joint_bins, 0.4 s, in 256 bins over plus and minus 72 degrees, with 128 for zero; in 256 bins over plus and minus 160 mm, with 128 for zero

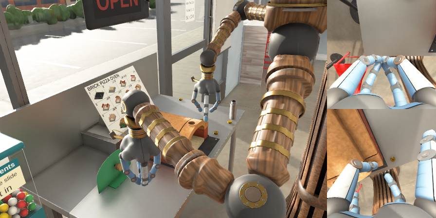R joints 46 95 -120 131 73 -64 -114, 480 -170 174, 0 0 -100, -93 -36 -1, 35, tips 0 -28 179, 136 0 166, 0 27 179, -135 0 167. L joints 98 62 -96 127 64 -102 163, 451 479 199, 0 -1 -100, 71 -71 0, 5, tips 0 12 179, 13 0 180, 0 -12 179, -14 0 180. Torso joints 453. Base. Camera 30 1024 787, 47 -77 -43, -86 -50 -4

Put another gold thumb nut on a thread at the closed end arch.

145 131 127 136 125 128 147 48 128 128 128 131 128 125 128 128 128 123 128 125 128 128 128 128 128 128 128 5 128 128 128 128 128 128 128 128 128 128 128 128 129 128 128 128
